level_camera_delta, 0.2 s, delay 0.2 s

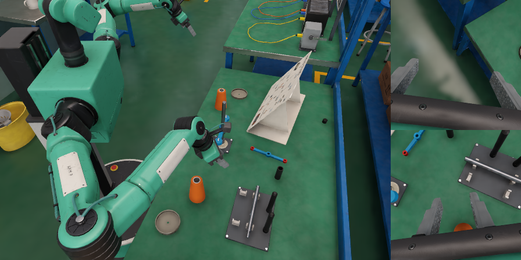R 76 708 560, 51 85 13, 26 -1 -97, 42. L -54 629 1404, 44 86 26, 49 2 -87, 110. Base. Camera 921, -2 71 70, 100 2 0

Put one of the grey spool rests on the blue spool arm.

R500499502 L500501502 B501597452
